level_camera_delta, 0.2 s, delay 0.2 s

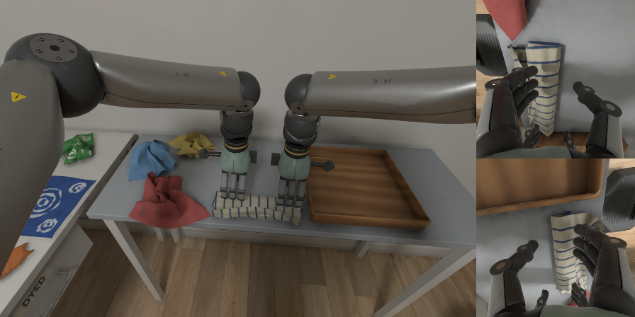R 142 503 435, 1 100 0, -14 0 -99, 58, tips 0 -38 145, 23 37 147, 0 37 147, -23 37 147. L -7 502 457, -1 100 0, 15 0 99, 57, tips 0 38 145, 23 -37 147, 0 -37 147, -23 -37 147. Base. Camera 551, 0 66 76, 100 0 0

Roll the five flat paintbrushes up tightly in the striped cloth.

R500502502500500500499t500500500i500500500m500500500r500499500 L501503502500500500501t500501500i500500500m500499500r500500500
